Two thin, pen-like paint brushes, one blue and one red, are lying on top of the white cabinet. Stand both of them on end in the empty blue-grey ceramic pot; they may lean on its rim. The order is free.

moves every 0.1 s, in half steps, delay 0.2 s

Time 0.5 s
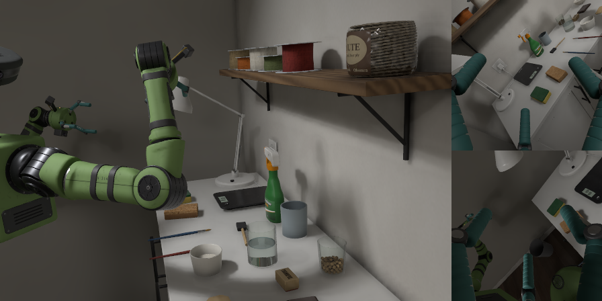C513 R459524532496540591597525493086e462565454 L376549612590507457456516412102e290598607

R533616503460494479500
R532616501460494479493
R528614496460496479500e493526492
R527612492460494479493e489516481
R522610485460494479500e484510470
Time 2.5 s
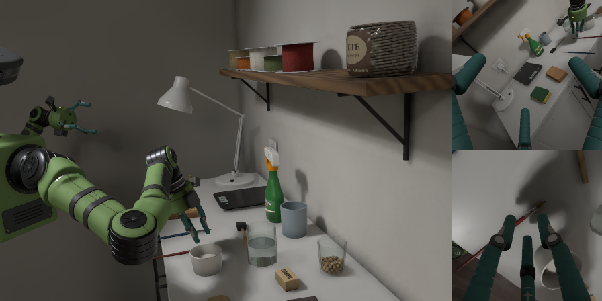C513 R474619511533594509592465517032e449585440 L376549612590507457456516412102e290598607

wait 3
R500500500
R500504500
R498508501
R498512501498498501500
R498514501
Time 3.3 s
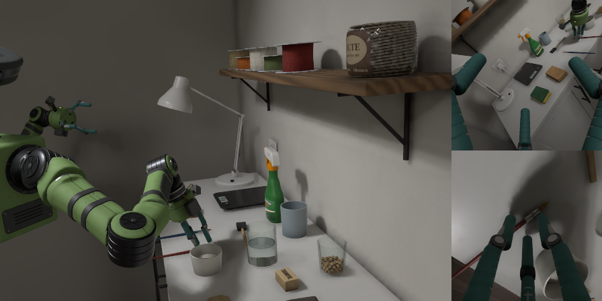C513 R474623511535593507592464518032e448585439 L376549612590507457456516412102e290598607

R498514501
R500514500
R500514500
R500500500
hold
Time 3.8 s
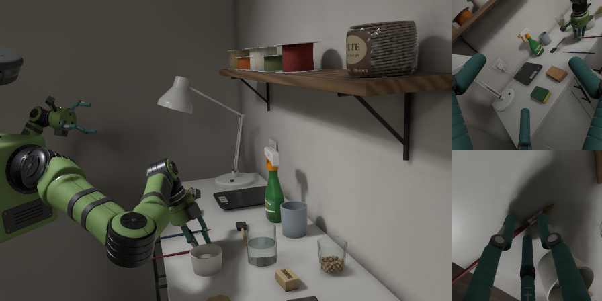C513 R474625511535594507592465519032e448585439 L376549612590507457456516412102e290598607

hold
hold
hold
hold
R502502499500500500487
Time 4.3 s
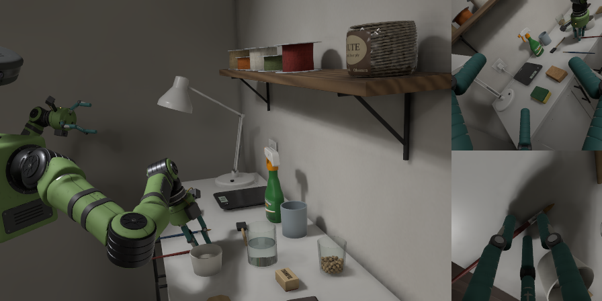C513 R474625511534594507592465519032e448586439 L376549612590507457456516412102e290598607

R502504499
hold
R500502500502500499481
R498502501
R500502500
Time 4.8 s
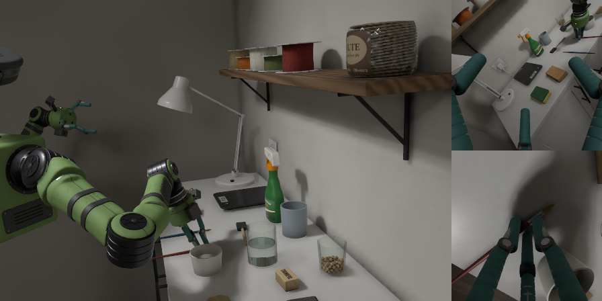C513 R474626511534594507592465519019e447586439 L376549612590507457456516412102e290598607

hold
R500500500
R500494500
R500484500
R500470500
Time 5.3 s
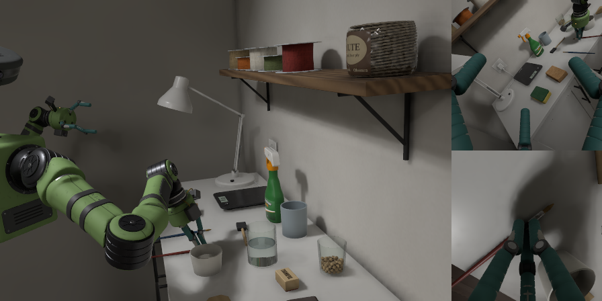C513 R474626511535593508591464519008e447586438 L376549612590507457456516412102e290598607

R500460500
R500452500
R500454500
R500468500
R500484500
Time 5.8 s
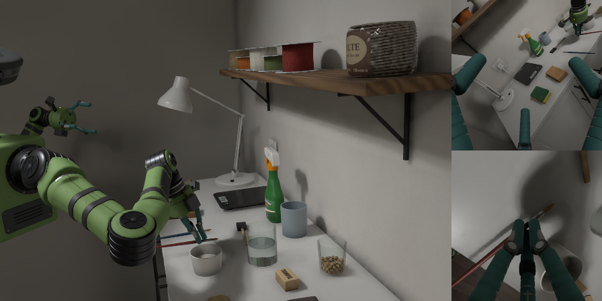C513 R474618511535593508592464519008e448585439 L376549612590507457456516412102e290598607

hold
hold
hold
R515482505502498495500
R531460510504494488500
R552430519509490479500
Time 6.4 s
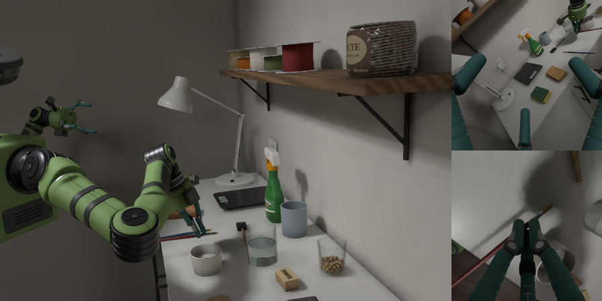C513 R474615511535593508592464519008e450583440 L376549612590507457456516412102e290598607

R564412523512486474500
R574400528514484469500
R581396529515484467500
R587400532515482465500
R592404534516482462500
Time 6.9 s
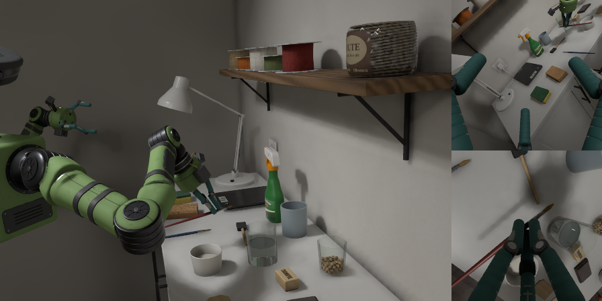C513 R487598515549585519582448524008e452580442 L376549612590507457456516412102e290598607

R597414537517480460500
R599424536517480460500
R601438537518480461500
R601448537518480461500
R604462538518480461500e500498500
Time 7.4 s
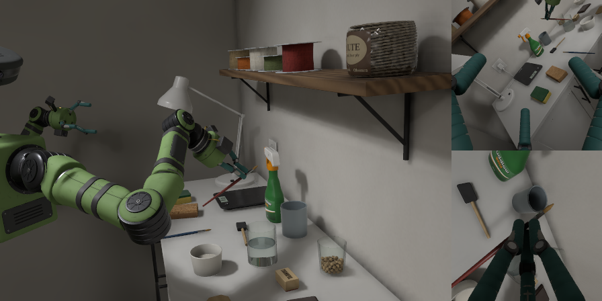C513 R508578523567565536560424526008e455576444 L376549612590507457456516412102e290598607

R605470540517480460500e503494501
R606482539517480460500e506486504
R605492540518480461500
R599500538518482463500
R592506534515484467500
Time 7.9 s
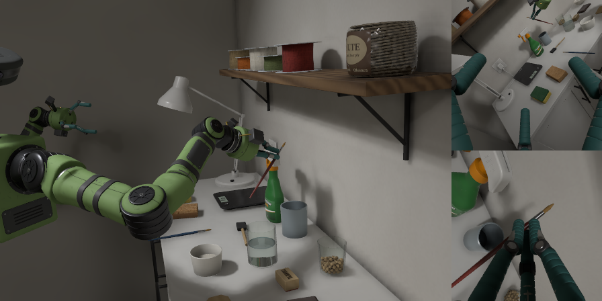C513 R531570532575538554531408523008e456574444 L376549612590507457456516411102e290598607

R574508526514486474500
R552506519510490481500
R528506511505494490500
hold
R501504502500498500500
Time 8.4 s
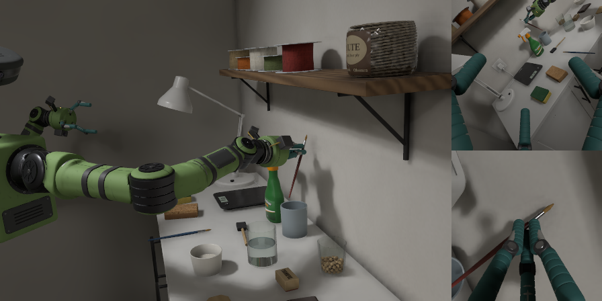C513 R549571538575516565508401515008e459564448 L376549612590507457456516411102e289598607

hold
hold
hold
R499520498
R499538496
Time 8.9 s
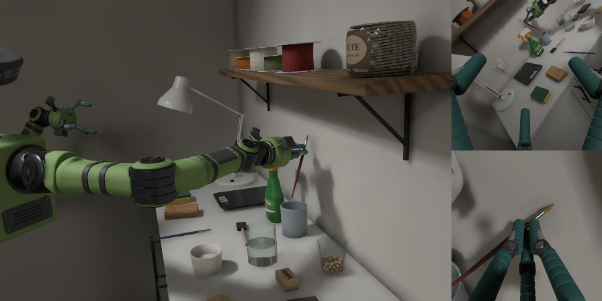C513 R549571539574515566507401514008e460560449 L376549612590507457456516412102e290598607

R497554493
R497552497499500498500
R497554497
R496556500
R497562497499500498500
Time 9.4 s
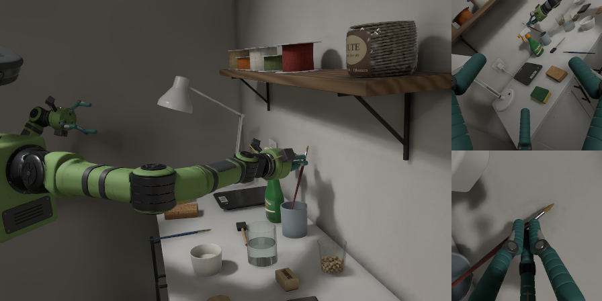C513 R549580538574515565507401515008e460564449 L376549612590507457456516412102e290598607

R497564497
R496558495501500497500
R497548497
R499532496499500498514
R499516498500500500500
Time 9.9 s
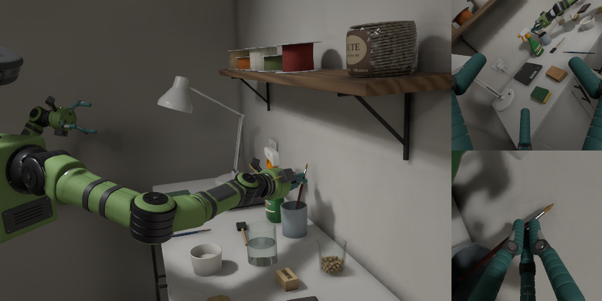C513 R548593537574514566505401515008e457579449 L376549612590507457456516412102e290598607

hold
hold
hold
hold
R488482490
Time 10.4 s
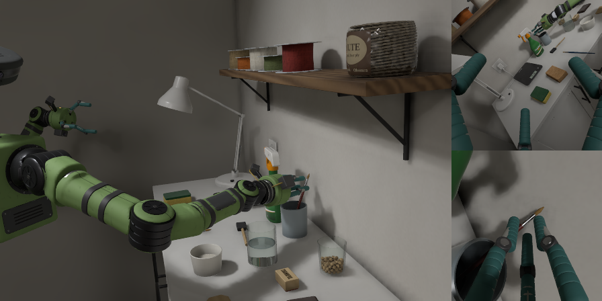C513 R548596537574514566505401515022e456584450 L376549612590507457456516412102e290598607

R475462477e486488467
R454440468499502503500e472486448
R438434465496504508503e469496450
R423444477492510518500e472498459
R416462491487514528504e486496480
R412480505484518536500
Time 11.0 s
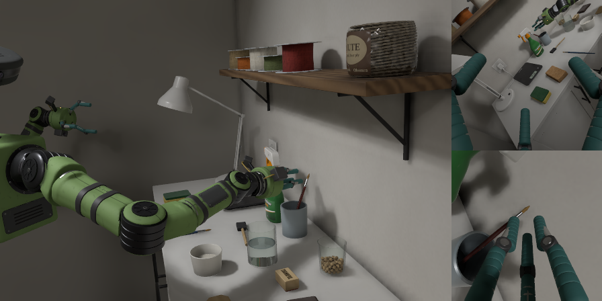C513 R541588532575515565507401515022e452582443 L376549612590507457456516412102e290598607

R414490511484520538500
R413496513485520540500
R413498513485520540500
R411504514483520540500
R411510514482520539503
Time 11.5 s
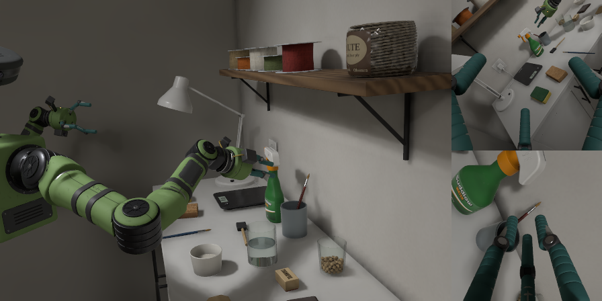C513 R522582532575540552533408523026e452579441 L376549612590507457456516412102e290598607

R409522515482520539500
R409530513482522539500
R406542511483522540500
R404552512483522540500
R400566514483520540500
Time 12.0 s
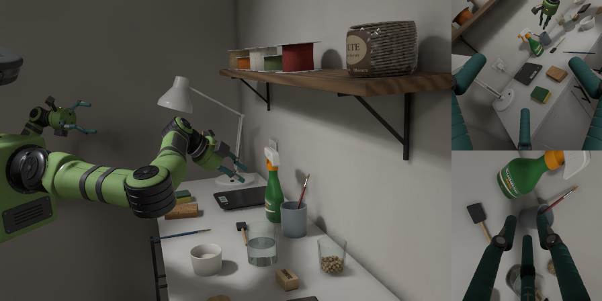C513 R502585535566567535562426526029e459562447 L376549612590507457456516412102e290598607

R400572514482518539500e516430565
R407584513485516535500
R415592512488516530500
R433598510492512524500
R450598508494510517500
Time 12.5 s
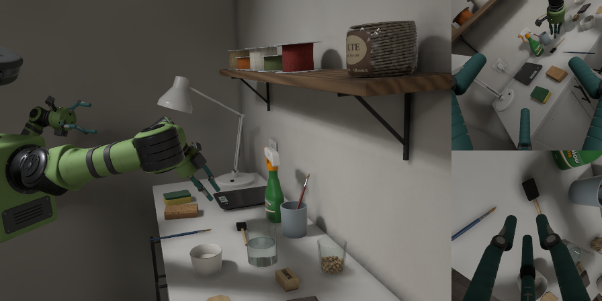C513 R480599538547587515584451523029e463545460 L376549612590507457456516411102e290598607

R466584506496504512500
R478566504498502507500
R488538502500500504500
R496518500
hold
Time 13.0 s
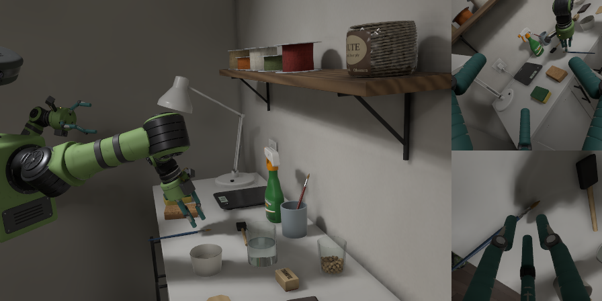C513 R469620540536593507591463519029e465542472 L376549612590507457456516411102e289598607

hold
hold
R496508506
R492516507500498500500
R494520507e501492519
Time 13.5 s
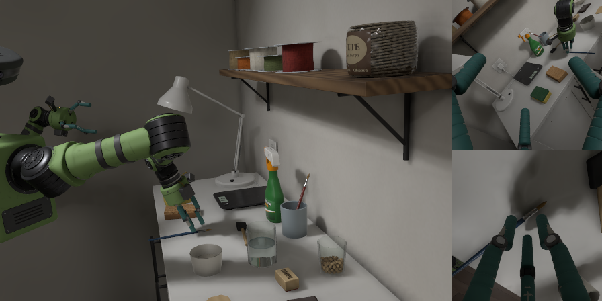C513 R468622540535593507591464519029e465542473 L376549612590507457456516412102e289598607

R497518503500498500490e499490515
R501512502
hold
R500504500
R500502500500500500481
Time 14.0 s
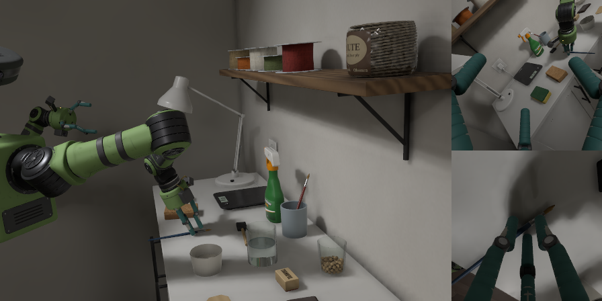C513 R467625541535593508591464520019e466541477 L376549612590507457456516412102e290598607

R500502500
R500502500
hold
R500498500
R500492500
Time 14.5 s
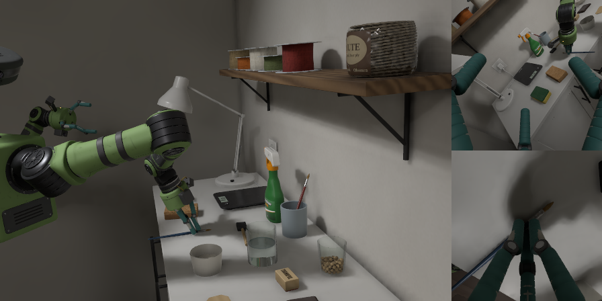C513 R467626541535593508591464520008e466541477 L376549612590507457456516412102e290598607

R500482500
R500470500
R500460500
R500454500
R500454500
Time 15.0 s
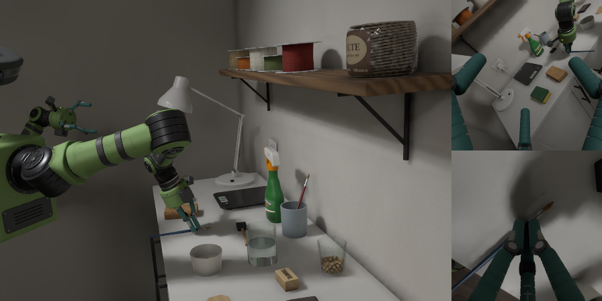C513 R467623541535593508591464520008e465540476 L376549612590507457456516412102e290598607

R500468500
R500484500
hold
hold
R515482494502504493500
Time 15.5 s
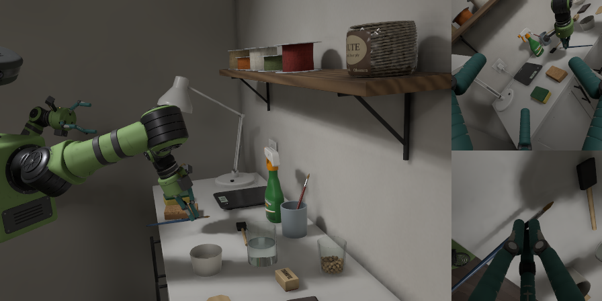C513 R467615541535593508591464520008e464538473 L376549612590507457456516412102e290598607

R533460490505508485500
R554432484508512476500
R567416479510514471500
R577404478513518465500e491512452
R583402476513520461500
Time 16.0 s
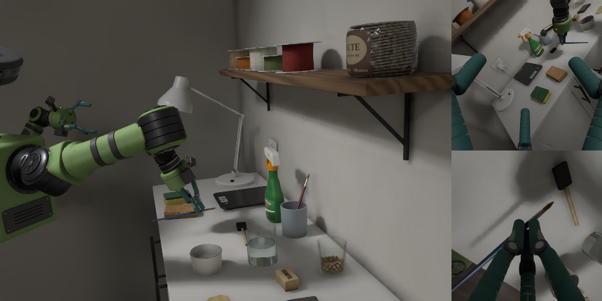C513 R474607539544589509588455514008e463538469 L376549612590507457456516412102e290598607

R586406474513520459500
R588410474513520459500
R588420474513520461500
R590428473513520461500
R591440470513520459500
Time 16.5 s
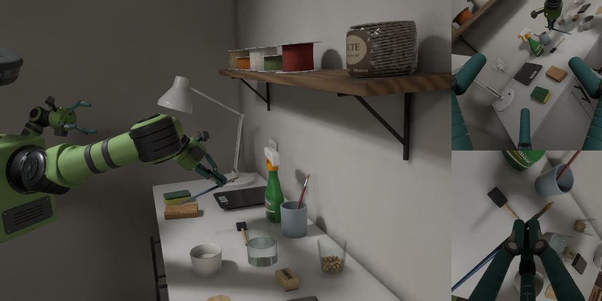C513 R492586534569572509572431496008e461541460 L376549612590507457456516412102e290598607

R591448470513520459500
R591456470513520459500
R594464471513518461500
R596474471513518461500
R595484469513518461500e505522502
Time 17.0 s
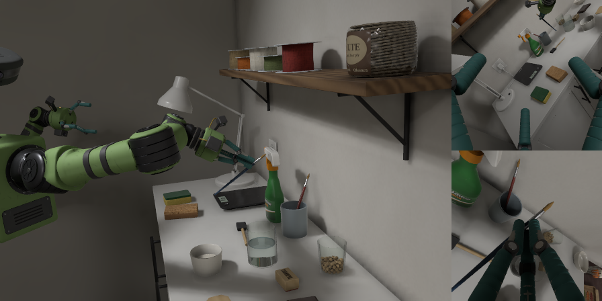C513 R513574527588547503546414479008e461545456 L376549612590507457456516412102e290598607

R597494468513520459500
R596502471513518461500e507476530
R592506472512518464500e505436554
R584504473511516466500e502418574
R564502478509512473500e502434574
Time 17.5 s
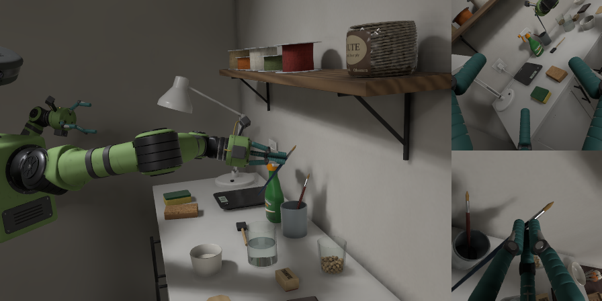C513 R535571520598518492515407466008e462547457 L376549612590507457456516412102e289598607

R548502484508508480500e501458559
R525502493
R511502496503502497500
hold
hold
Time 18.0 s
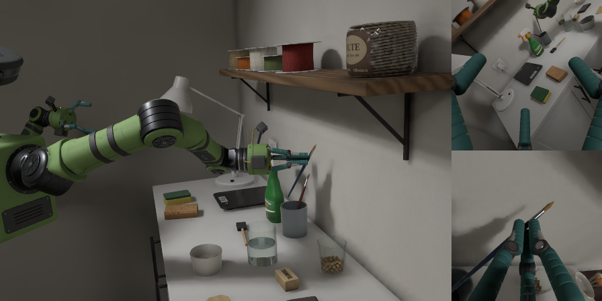C513 R547572516599502486496408460008e463535470 L376549612590507457456516411102e289598607

hold
R499518503
R497538503e506506521
R496556506e510510537
R496562506e509510541
R494564507498500501500e510516543
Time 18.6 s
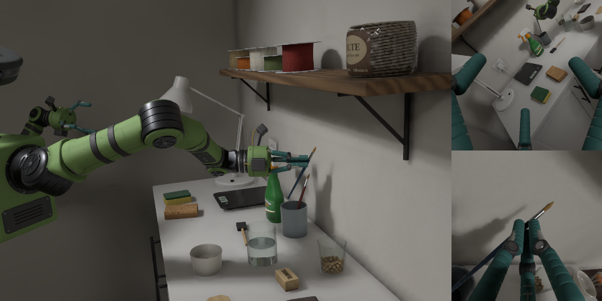C513 R546574516599502485496409459008e463535472 L376549612590507457456516412102e289598607

R494566507e509516546
R494564507e507514553
R496562506e505512560
R496552506e504512550
R495540504500500500514e501510538
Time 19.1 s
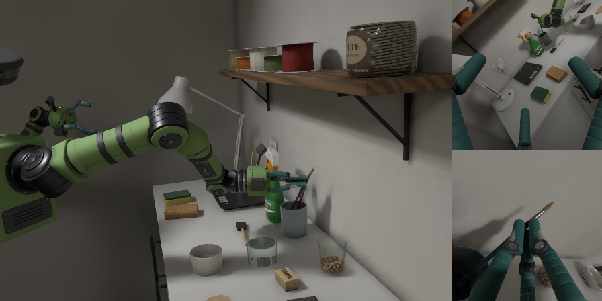C513 R545589518599502485496408460008e465538482 L376549612590507457456516412102e290598607

R496522501
hold
hold
R500500500
hold
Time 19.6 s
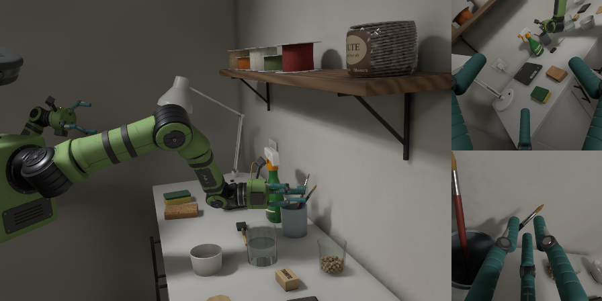C513 R544597518599502485496408460022e466540490 L376549612590507457456516412102e290598607

hold
R485484501
R467464504500500500505
R441438507501500502500
R422426510500500506521
R405424508502500510500
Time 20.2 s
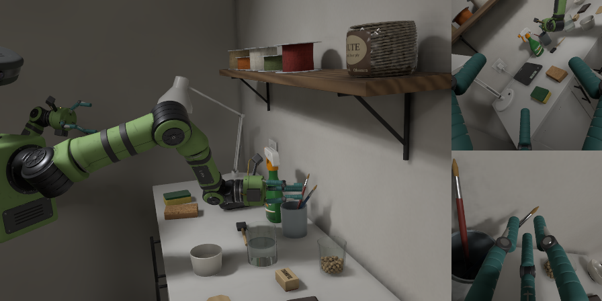C513 R541593519599502485496408460026e465538489 L376549612590507457456516412102e290598607

R393432506502502516523
R390440503503502520500
R394448501502502523516e463440458
R410458499503500518500e466452466
R430468501501500515500
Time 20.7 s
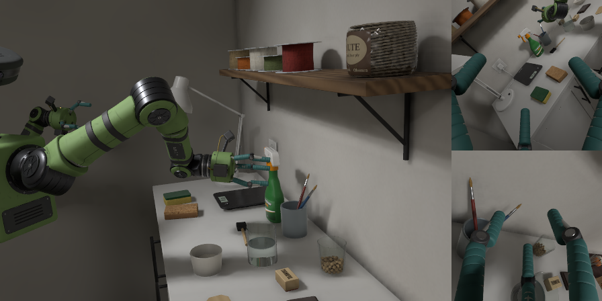C513 R519578520598513485506409458063e459524479 L376549612590507457456516412102e290598607

R460482500
hold
R498500501501500502500
hold
hold
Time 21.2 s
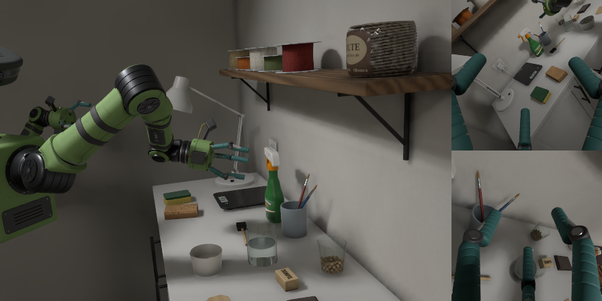C513 R507572520597521486514410458070e454517473 L376549612590507457456516412102e290598607

hold
hold
hold
hold
hold
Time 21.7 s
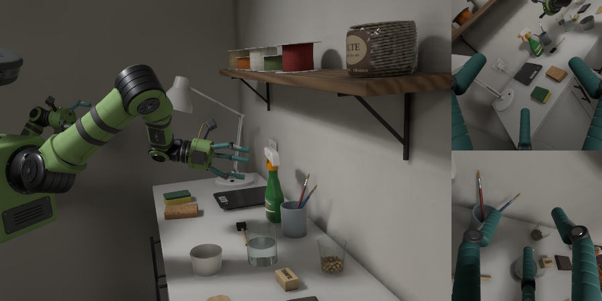C513 R507572520597522486514411457070e454517473 L376549612590507457456516412102e290598607

hold
hold
hold
hold
hold
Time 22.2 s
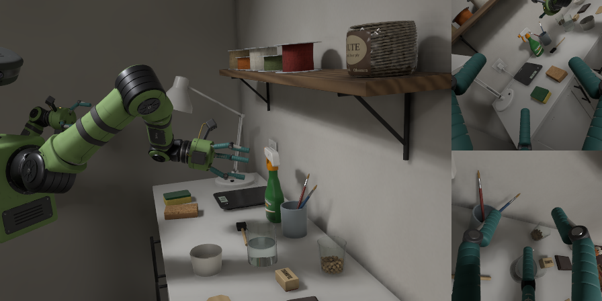C513 R508572520597522486514411457070e454517473 L376549612590507457456516412102e290598607

done
